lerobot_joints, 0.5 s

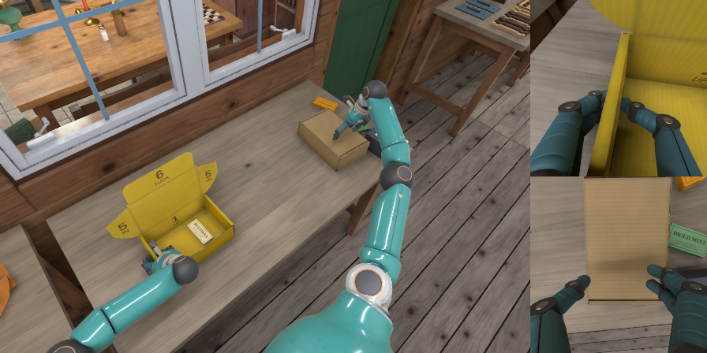R joints 113 95 -61 38 -88 93 -115, 551 -682 139, 26 -2 -97, -5 -100 1, 79, tips 0 -49 145, 12 47 147, -12 47 146. L joints 124 59 -88 118 -134 87 11, 613 117 26, 71 14 -69, 15 -99 -4, 4, tips 0 9 143, 12 -12 146, -12 -13 146. Torso joints 270. Base. Camera 83 168 1006, 45 -43 -79, -65 -76 4
{"right_j1.pos": 113.2, "right_j2.pos": 94.7, "right_j3.pos": -61.0, "right_j4.pos": 38.2, "right_j5.pos": -87.5, "right_j6.pos": 93.3, "right_j7.pos": -114.8, "right_grip.pos": 62, "right_thumb_x.pos": 0.0, "right_thumb_y.pos": -48.7, "right_thumb_z.pos": 145.1, "right_index_x.pos": 11.5, "right_index_y.pos": 47.3, "right_index_z.pos": 146.5, "right_middle_x.pos": -11.5, "right_middle_y.pos": 47.1, "right_middle_z.pos": 146.4, "left_j1.pos": 123.6, "left_j2.pos": 58.5, "left_j3.pos": -88.1, "left_j4.pos": 118.2, "left_j5.pos": -134.0, "left_j6.pos": 86.5, "left_j7.pos": 11.2, "left_grip.pos": 3, "left_thumb_x.pos": 0.0, "left_thumb_y.pos": 8.8, "left_thumb_z.pos": 142.9, "left_index_x.pos": 11.5, "left_index_y.pos": -11.8, "left_index_z.pos": 146.3, "left_middle_x.pos": -11.5, "left_middle_y.pos": -12.9, "left_middle_z.pos": 146.2, "t1.pos": 269.7, "forward.pos": 0.0, "left.pos": 0.0, "turn_left.pos": 0.0}

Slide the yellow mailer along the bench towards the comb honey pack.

{"right_j1.pos": 113.2, "right_j2.pos": 94.7, "right_j3.pos": -61.0, "right_j4.pos": 38.3, "right_j5.pos": -87.5, "right_j6.pos": 93.3, "right_j7.pos": -114.8, "right_grip.pos": 63, "right_thumb_x.pos": 0.0, "right_thumb_y.pos": -48.2, "right_thumb_z.pos": 145.1, "right_index_x.pos": 11.5, "right_index_y.pos": 46.9, "right_index_z.pos": 146.3, "right_middle_x.pos": -11.5, "right_middle_y.pos": 46.6, "right_middle_z.pos": 146.4, "left_j1.pos": 123.5, "left_j2.pos": 58.6, "left_j3.pos": -88.2, "left_j4.pos": 118.3, "left_j5.pos": -134.5, "left_j6.pos": 86.5, "left_j7.pos": 11.5, "left_grip.pos": 0, "left_thumb_x.pos": 0.0, "left_thumb_y.pos": -1.5, "left_thumb_z.pos": 138.2, "left_index_x.pos": 11.5, "left_index_y.pos": -3.3, "left_index_z.pos": 143.0, "left_middle_x.pos": -11.5, "left_middle_y.pos": 1.4, "left_middle_z.pos": 140.1, "t1.pos": 269.7, "forward.pos": -0.6, "left.pos": -69.6, "turn_left.pos": 3.1}
